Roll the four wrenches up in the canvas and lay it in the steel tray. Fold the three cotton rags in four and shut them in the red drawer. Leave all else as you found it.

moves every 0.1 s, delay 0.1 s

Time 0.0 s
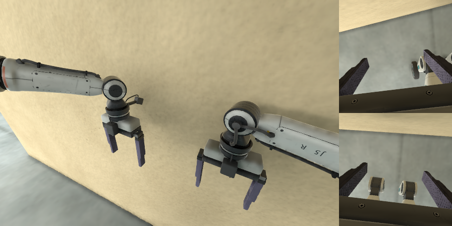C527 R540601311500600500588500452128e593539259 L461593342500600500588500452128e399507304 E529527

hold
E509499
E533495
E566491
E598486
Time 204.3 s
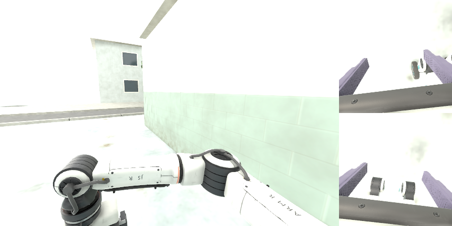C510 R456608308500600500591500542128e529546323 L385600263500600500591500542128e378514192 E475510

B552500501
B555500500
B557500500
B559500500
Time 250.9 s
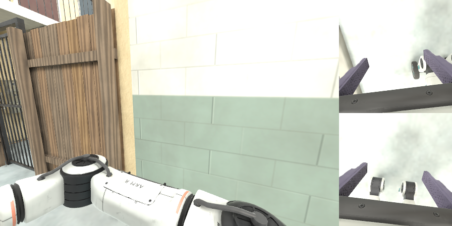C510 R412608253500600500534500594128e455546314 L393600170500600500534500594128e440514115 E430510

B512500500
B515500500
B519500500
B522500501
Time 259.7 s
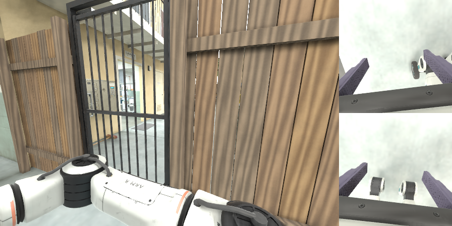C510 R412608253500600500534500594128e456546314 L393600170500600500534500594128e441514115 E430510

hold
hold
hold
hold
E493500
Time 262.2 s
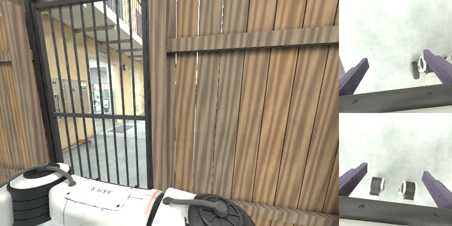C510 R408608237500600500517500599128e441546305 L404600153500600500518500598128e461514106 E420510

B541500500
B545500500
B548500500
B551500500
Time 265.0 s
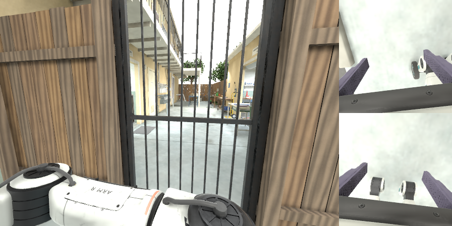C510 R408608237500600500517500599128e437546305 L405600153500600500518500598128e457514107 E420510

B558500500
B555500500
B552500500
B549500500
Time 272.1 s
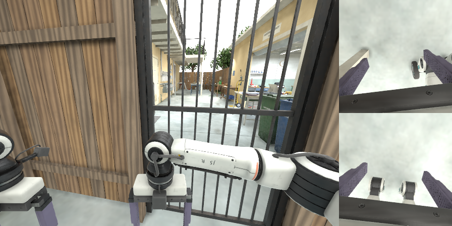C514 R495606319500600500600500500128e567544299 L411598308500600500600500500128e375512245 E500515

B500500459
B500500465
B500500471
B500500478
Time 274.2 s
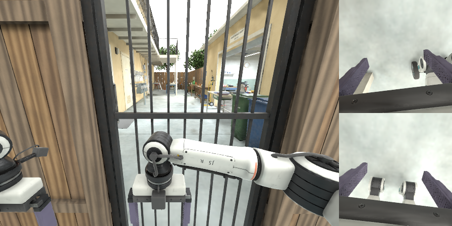C514 R494606319500600500600500500128e566544299 L410598308500600500600500500128e375512245 E500515

B558500500
B551500500
B543500500
B533500500
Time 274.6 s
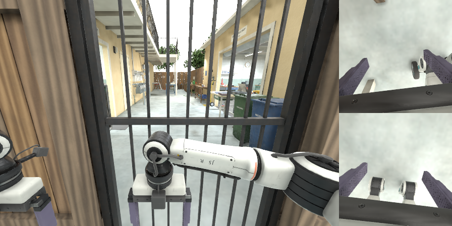C515 R494606319500600500600500500128e566544301 L410598308500600500600500500128e375512246 E500515

B523500500
B512500500
hold
hold
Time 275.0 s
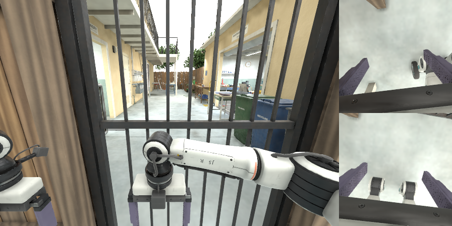C515 R494606319500600500600500500128e566544299 L410598308500600500600500500128e375512244 E500515

hold
hold
hold
R504494505503500500500
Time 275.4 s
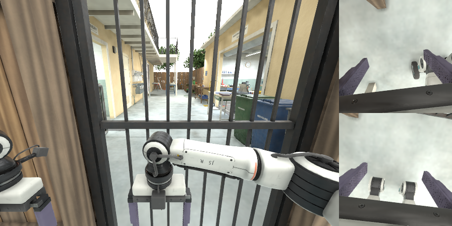C514 R494606319500600500600500500128e566544299 L410598308500600500600500500128e375512245 E500515

R509488510506500500493
R515482516509500500500
R518477521512500500487
R521473523514500500500
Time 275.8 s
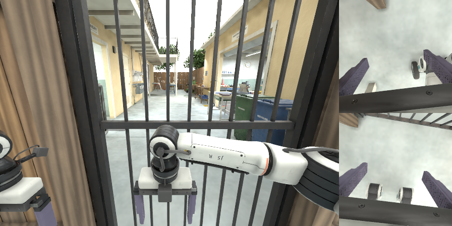C514 R500598326500599513600500500115e572539298 L410598308500600500600500500128e375512245 E500515

R522471524515500500495
R523470526515500500500
R523470526515500500495
R523469525515501500500
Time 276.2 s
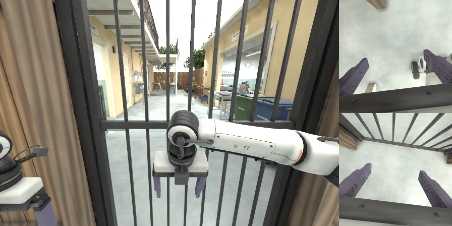C514 R509587335500594533600500500105e580534296 L410598308500600500600500500128e375512245 E500515

R523469525515501500494
R523469525515500499500
R523469525515500499495
R523469525515500500500
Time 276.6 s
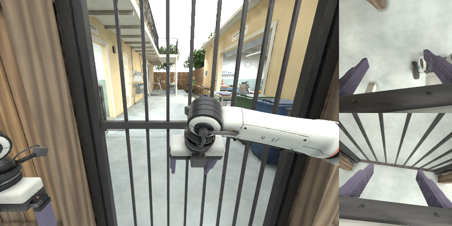C514 R520571347500583556600500500094e591528290 L410598308500600500600500500128e375512245 E500515

R523469525515500500494
R524468525515500500500
R523468524515500500495
R523468524515501500500
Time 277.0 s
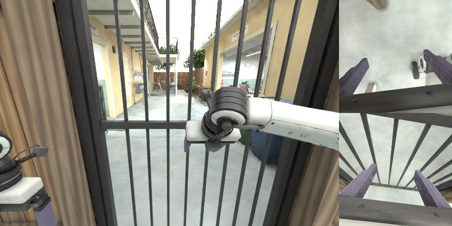C514 R530558358500568573600500500083e600527285 L410598308500600500600500500128e375512245 E500515

R523468524516500500494
R523468524516500500500
R523468523515500500495
R522469522514500500500
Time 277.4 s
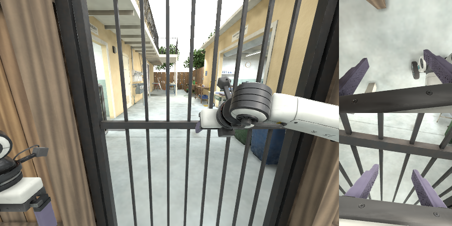C514 R539545367500552585600500500072e606527281 L410598308500600500600500500128e375512245 E500515

R520472520513500500500
R516478516511501500500
R511484511508501500500
R505492506504500500500
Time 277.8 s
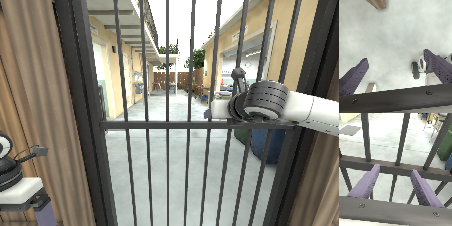C514 R547533376500535593600500500072e611528278 L410598308500600500600500500128e375512245 E500515

R502498502501500500497
hold
R500500500500500500497
R500500500500500500497
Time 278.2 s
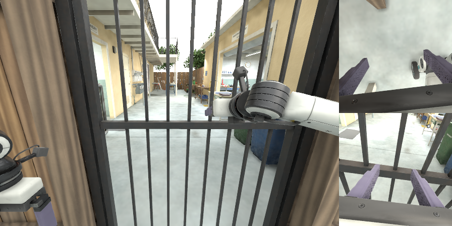C514 R548533376500535594600500500070e611529277 L410598308500600500600500500128e375512245 E500515

hold
hold
R500500505
R501500512
R501501520
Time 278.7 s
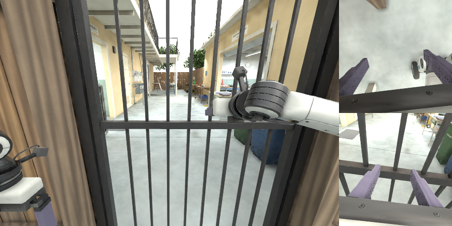C514 R548533379500535594600500500069e610529278 L410598308500600500600500500128e375512245 E500515

R501501524
R502500526
R502500525
R502500521
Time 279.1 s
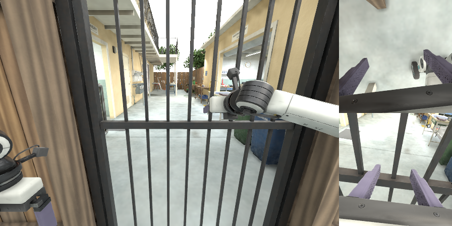C514 R549533388500535594600500500069e607529281 L410598308500600500600500500128e375512245 E500515

R501500515
R501500508
hold
hold
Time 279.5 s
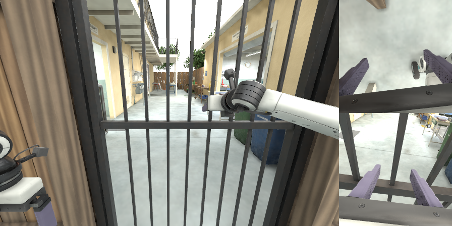C514 R549533394500535594600500500069e604529283 L410598308500600500600500500128e375512245 E500515

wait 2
R500500501
R500500503
R499500506
R500500507500500500497
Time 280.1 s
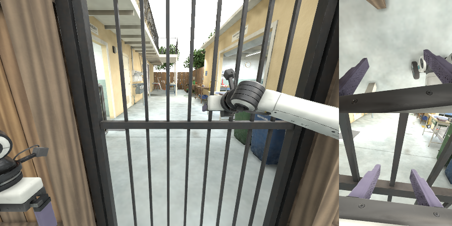C514 R549533395500534594600500500069e603529284 L410598308500600500600500500128e375512245 E500515

R500500507
R500500508
R500500508
R500500508
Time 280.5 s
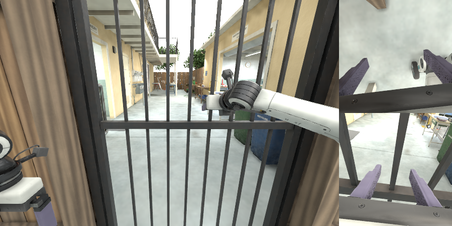C514 R549533398500534594600500500066e602530285 L410598308500600500600500500128e375512245 E500515

R500500508
R500500508500500500497
R500500508
R500500508
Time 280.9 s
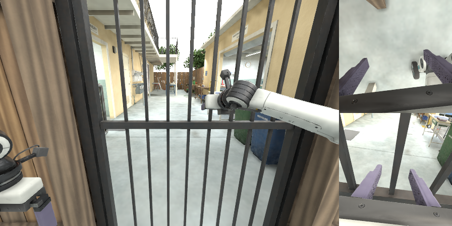C514 R549533402500535594600500500063e599530287 L410598308500600500600500500128e375512245 E500515

R500500508
R500500508
R499500508
R500500507500500500497
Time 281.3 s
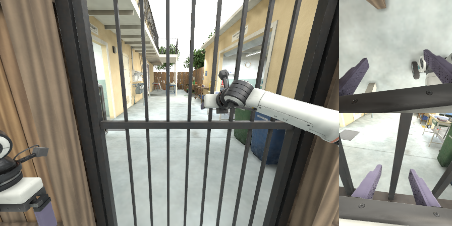C514 R549533406500535594600500500063e597530288 L410598308500600500600500500128e375512245 E500515

R501500506
R500500504
hold
hold
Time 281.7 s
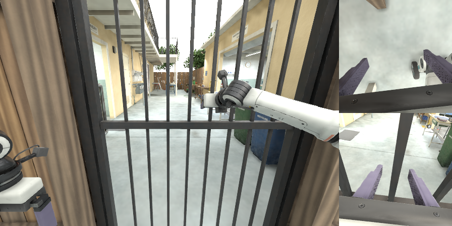C514 R549533408500535594600500500060e595530289 L410598308500600500600500500128e375512245 E500515

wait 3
R500500500500500500492
hold
hold
R500500500500500500492
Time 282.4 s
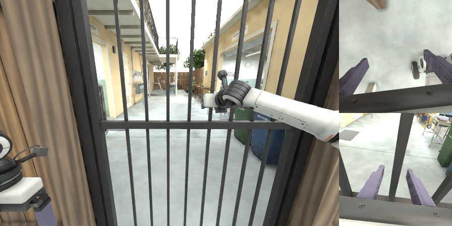C514 R549533408500535594600500500052e595530289 L410598308500600500600500500128e375512245 E500515

hold
R500500500500500500492
hold
R500500500500500500492
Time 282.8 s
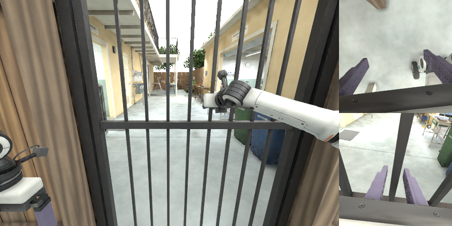C514 R549533408500535594600500500036e595530289 L410598308500600500600500500128e375512245 E500515

hold
R500500500500500500492
hold
R500500500500500500492
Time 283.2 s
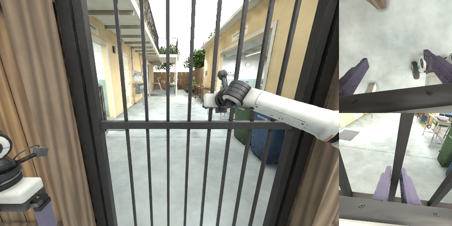C514 R549533408500535594600500500020e595530289 L410598308500600500600500500128e375512245 E500515

hold
R500500500500500500495
hold
R500500500500500500497
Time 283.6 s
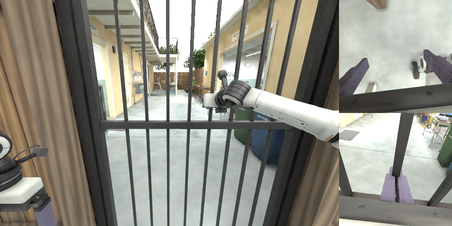C514 R549533408500535594600500500004e595530289 L410598308500600500600500500128e375512245 E500515

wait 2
R500500500500500500540
R500500500500500500540
R500500500500500500540
R500500500500500500540
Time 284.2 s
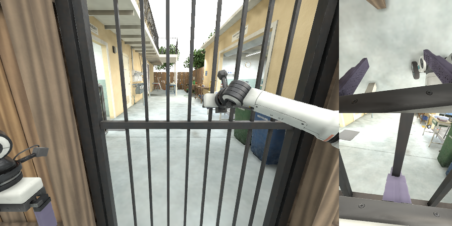C514 R549533408500535594600500500012e595530289 L410598308500600500600500500128e375512245 E500515

R500500500500500500540
R500500500500500500527
hold
hold
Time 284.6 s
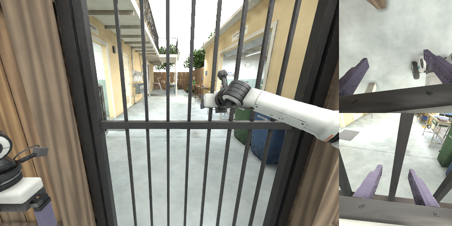C514 R549533408500535594600500500061e595530289 L410598308500600500600500500128e375512245 E500515

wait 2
R500500494
R500500487500500500503
R500499480
R501500475500500500504
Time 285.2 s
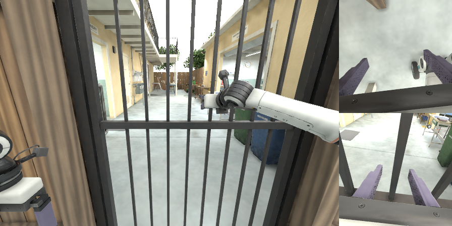C514 R549533402500534594600500500061e599530287 L410598308500600500600500500128e375512245 E500515

R500500471
R500499469500500500506
R500499468
R500500468
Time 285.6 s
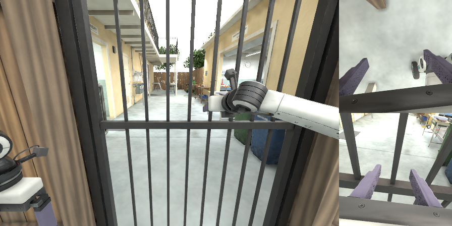C514 R549533389500534594600500500067e607530281 L410598308500600500600500500128e375512245 E500515

R500500468
R500500468500500500503
R500500470
R500500473
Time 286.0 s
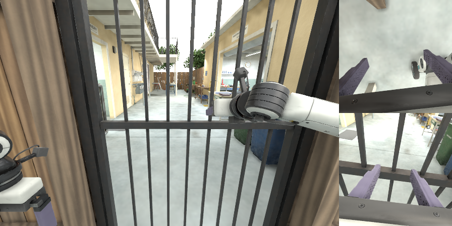C514 R549533375500534594600500500070e613530276 L410598308500600500600500500128e375512245 E500515

R500500479
R500500485e506496493
R500501492
hold
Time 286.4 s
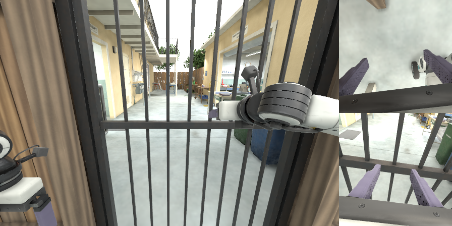C514 R549533368500534594600500500070e615529274 L410598308500600500600500500128e375512245 E500515

hold
hold
E502500
E515498
E539495
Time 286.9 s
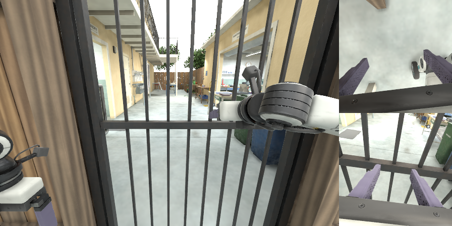C514 R550533367501534594600500499070e615528273 L411598309500600500600500499128e375512245 E500515

E571491
E602488
E628484
E645482
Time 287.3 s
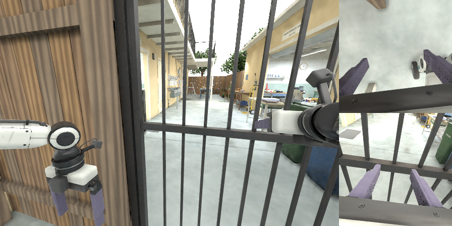C512 R600534338537534587592500461070e624530225 L449599337500600500592500461128e391513292 E523512

E654481
E653481
E642482
E621485
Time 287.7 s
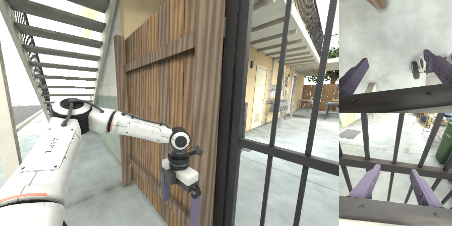C507 R647536253582534546549500413070e597531150 L527601345500600500549500413128e454515345 E561507

E593488
E559493
hold
hold
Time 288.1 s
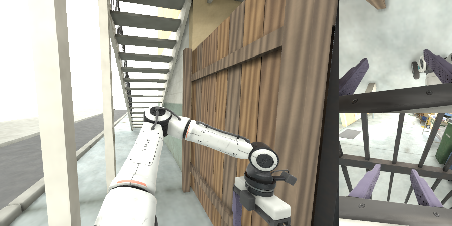C505 R648537205592534517518500402070e568532123 L563602330500600500518500402128e494516354 E579505

hold
hold
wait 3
E491501
E469504
